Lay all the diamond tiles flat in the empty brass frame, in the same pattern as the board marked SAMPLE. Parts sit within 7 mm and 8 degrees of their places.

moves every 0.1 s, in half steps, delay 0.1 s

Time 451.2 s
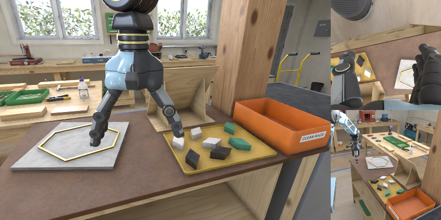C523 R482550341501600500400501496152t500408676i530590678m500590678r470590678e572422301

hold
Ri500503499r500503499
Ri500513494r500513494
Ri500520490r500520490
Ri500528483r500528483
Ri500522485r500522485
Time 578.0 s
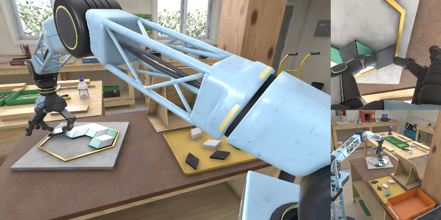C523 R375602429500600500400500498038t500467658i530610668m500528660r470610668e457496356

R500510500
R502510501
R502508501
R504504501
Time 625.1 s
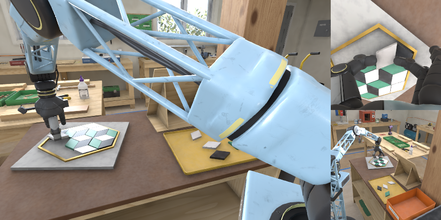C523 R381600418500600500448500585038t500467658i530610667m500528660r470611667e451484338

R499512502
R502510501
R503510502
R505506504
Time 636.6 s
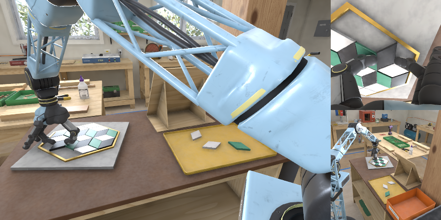C523 R388604408501600501400501498039t500468658i530617664m500530661r470610668e459473342

R500488500t500497500i500503498m500503500r500505497
R503486500i500505496r500509494
R515486496500504500500i500506495r500510492
R533486489500510500500r500508493
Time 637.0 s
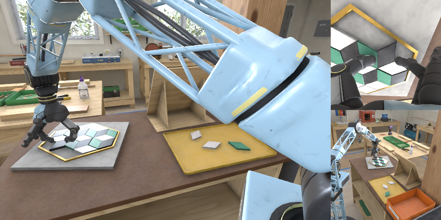C523 R389602408501600501400501498045t500465658i530619662m500533661r470617664e460472342

R554488483500520500500i500504496r500506495
R576492476500526500500e526448474
R598496474500532500500i500503498e534440470
R613496473498538499500i500503497e540438472
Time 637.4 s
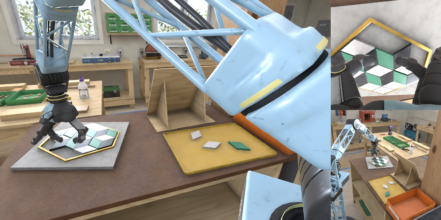C523 R399600405501600501401500511045t500465658i530621660m500533661r470624657e465463338

R620498473498540499500i500504496
R621500476498540499500i500502498
R621500479498538499500
R622498485500538497500
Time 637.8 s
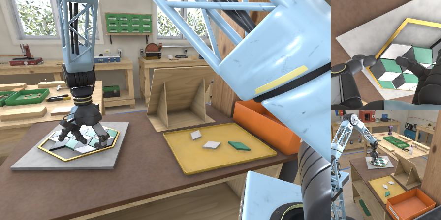C523 R428600398500600500410500543045t500465658i530624657m500533661r470624657e474449333

R623500490500540497500
R622500492498540499500
R624500496498538499500
R625498501498540499500e537474500
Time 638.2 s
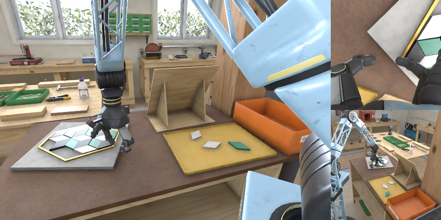C523 R455600395500600500427500568045t500465658i530625657m500533661r470624657e485440331

R621500503500540497500e535478503
R620500508501538498500e540482509
R624500513500538500500e541486515
R624498516498540499500e540488519
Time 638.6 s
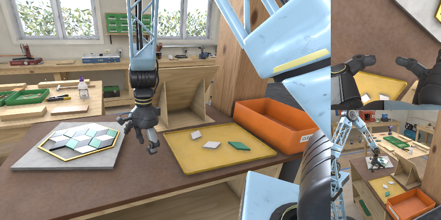C523 R478600396500600500447500585045t500465658i530625657m500533661r470624657e494435332

R622500519500540497500
R620500522500538497500
R622500526500540500500
R621500531500540500500
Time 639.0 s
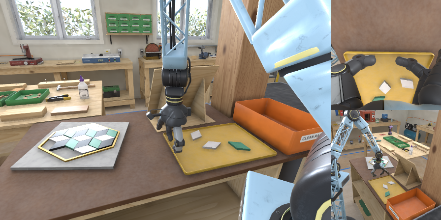C523 R508600400500600500478500598045t500465658i530625657m500533661r470624657e504433337

R619502534498540499500
R615504536500538497500
R605506536501534498500
R590508533500530500500
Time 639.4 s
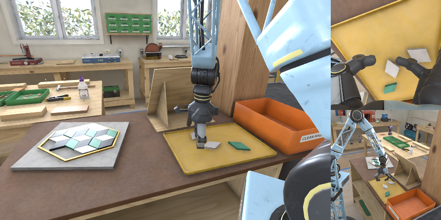C523 R531600407500600500505500600045t500465658i530625657m500533661r470624657e513434346

R567506526500524500500
R545506516501516498500
R523504506
R506500502
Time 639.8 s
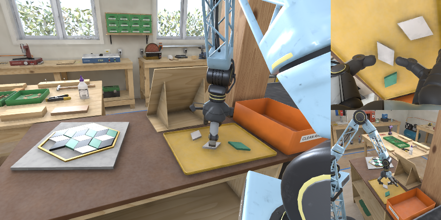C523 R547602412500600500524500597045t500465658i530625657m500533661r470624657e519437353

hold
hold
hold
hold
R500500500500492500500
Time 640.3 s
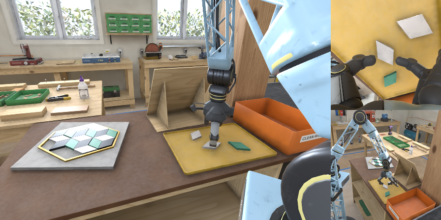C523 R548602412500600500524500597045t500465658i530625657m500533661r470624657e519437353

R500502497500486500500
R501510498500490500500
R501520498500496500500
R500524500
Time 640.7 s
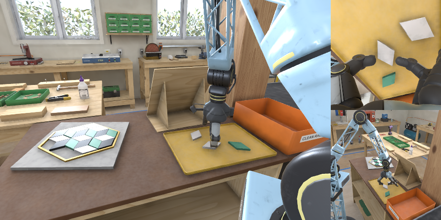C523 R548602412500600500517500599045t500465658i530625657m500533661r470624657e520437354

R500524500m500498500
R500516500t500503500m500494500
R500510500e495506506
Rm500495500
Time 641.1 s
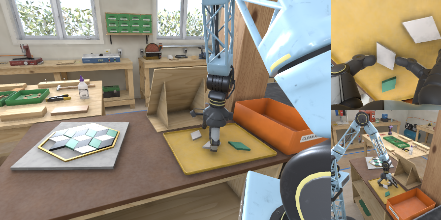C523 R548607412500600500517500599043t500465658i530625657m500531661r470624657e520440358

Rt500505500m500499500
Rt500502499i500499501m500497499r500499501
Rt500502499i500494505m500496498r500496503
Ri500493506r500495505
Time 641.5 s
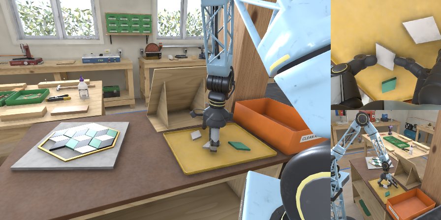C523 R547608412500600500517500599038t500467658i530624657m500529661r470624658e520440358

Ri500492506r500494505
Ri500492506r500493506
R500496500
R500490500i500495504r500497502
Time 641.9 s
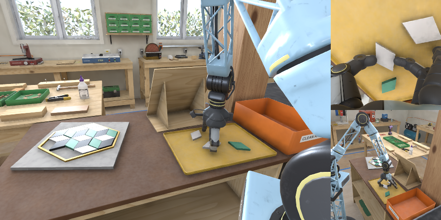C523 R547608412500600500517500599038t500467658i530615665m500528660r470617664e520440358

R500482500r500501499
R498476499500498500500
R484472495500490500500
R465474490500482500500
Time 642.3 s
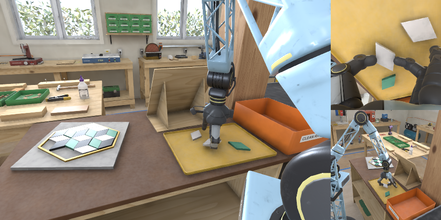C523 R547604412500600500515500599038t500467658i530611668m500528660r470613667e520438355

R443480483500470500500
R420488477500456500500
R398494473498446499500
R383498470498438499500
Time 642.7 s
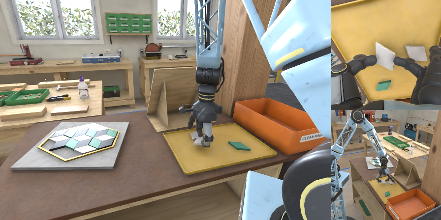C523 R533600408500600500488500599038t500467658i530611668m500528660r470613667e517434348

R376500470500436500500
R375498471499434502500
R374498476499434502500
R373500477500434500500
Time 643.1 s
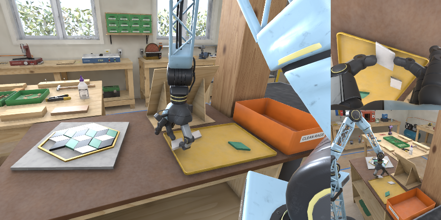C523 R506600402501600500442501581038t500467658i530611668m500528660r470613667e510433341

R375500479500434500500e458508482
R375500481500436503500e461510486
R374500483500436503500e466514493
R375500486499434502500e467518498
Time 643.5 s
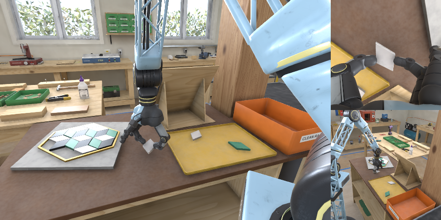C523 R479600398501600500410501544038t500467658i530611668m500528660r470613667e501434337

R375498489499434502500
R374500490499436502500
R374500493502436501500
R373500495502434501500
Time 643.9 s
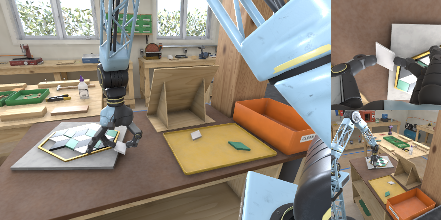C523 R451600396501600499400501494038t500467658i530611668m500528660r470613667e492439338

R373500495499434502500
R374500500499436502500
R374498503500436503500
R377498503500436503500
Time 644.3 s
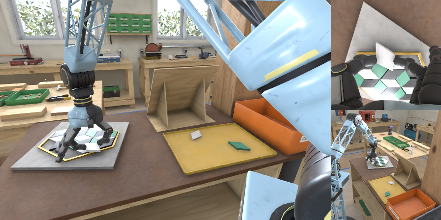C523 R423600396501600499415501447038t500467658i530611668m500528660r470613667e483447341

R388500505500442503500
R404500507500450503500e464546516
R428500505500462503500
R449500503500474503500
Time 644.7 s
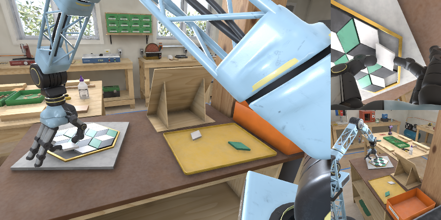C523 R400600397501600499445500417038t500467658i530611668m500528660r470613667e475458346

R475500504500488503500
hold
R501498498502500501500
hold
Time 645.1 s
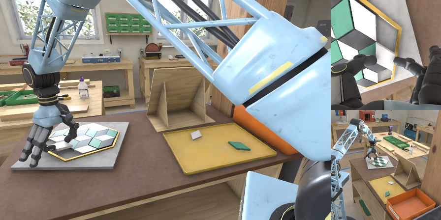C523 R395600398500600500452500412038t500467658i530611668m500528660r470613667e473462347

hold
R498506499
R497512498
R498514499
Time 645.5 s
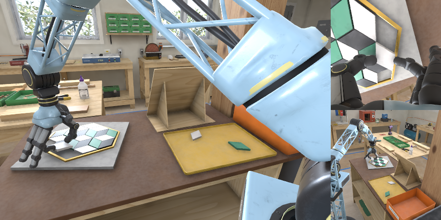C523 R395601398500600500452500412038t500467658i530611668m500528660r470613667e472462347

R500512500
R500510500
R500508500
R500506500
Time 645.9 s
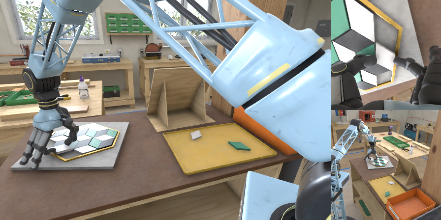C523 R395603398500600500452500412038t500467658i530611668m500528660r470613667e471463348

R499502502
hold
hold
Rt500503498m500497499
hold
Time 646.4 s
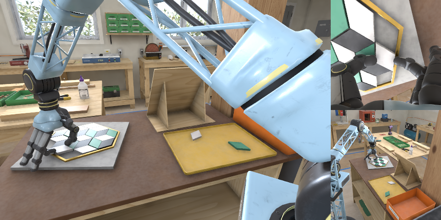C523 R394604398500600500452500412038t500467658i530611668m500528660r470613667e471464348

R500500500t500502499m500498500r500503498
Rt500501500m500499500r500501499
R500502500t500499501m500500499r500500499
Rr500499501
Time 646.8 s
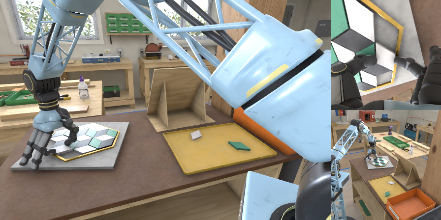C523 R394604398500600500452500412038t500467658i530611668m500529661r470614666e471464348

Rt500498500i500502499m500502499
R500496500t500496500i500504497m500505500r500502499
R500492500i500505496r500504497
R500488500t500498500i500508494r500507494
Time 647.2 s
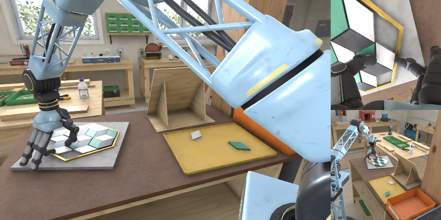C523 R394604398500600500452500412042t500466658i530613667m500531660r470614666e471464348

R503486500i500509493
R514486501498502499500i500507494r500505496
R532486501498506499500t500501500r500505496
R556488504500512500500i500503497
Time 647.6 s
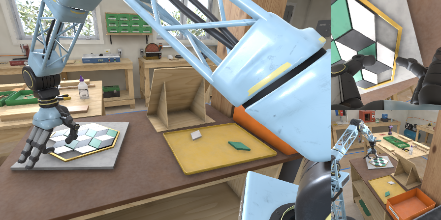C523 R395601398500600500452500412046t500464658i530622660m500533660r470618663e472462348

R577490506500516500500i500505496r500505495
R599496510500520500500
R612500512500524500500r500503497
R620498515500526500500i500501499r500505496
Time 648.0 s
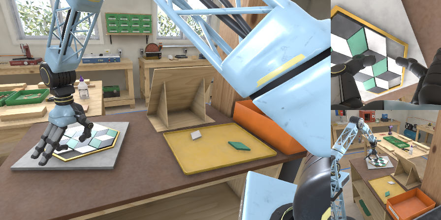C523 R411600399500600500442500419046t500464658i530624658m500533660r470621660e481454347

R619498517498524499500
R616500520498524499500r500504497
R617500523498524499500r500501499
R617498523500524497500
